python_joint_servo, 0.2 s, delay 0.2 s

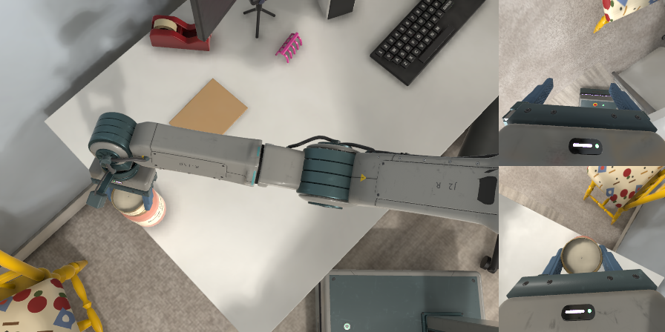R joints 44 14 49 -151 92 -85, 736 -330 174, 8 32 -94, 97 -23 0, 65. L joints 43 0 43 0 -86 0, 724 240 104, 0 0 -100, 0 -100 0, 110. Torso joints 880. Camera 489 -158 1147, 1 -24 -97, -100 -1 0
right.servo_j([0.767, 0.240, 0.852, -2.632, 1.598, -1.477])
right.gripper.move(0.065)
left.servo_j([0.751, 0.000, 0.757, -0.001, -1.507, 0.000])
left.gripper.move(0.110)
torso.move(0.880)

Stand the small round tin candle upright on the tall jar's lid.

right.servo_j([0.768, 0.240, 0.849, -2.632, 1.597, -1.479])
right.gripper.move(0.092)
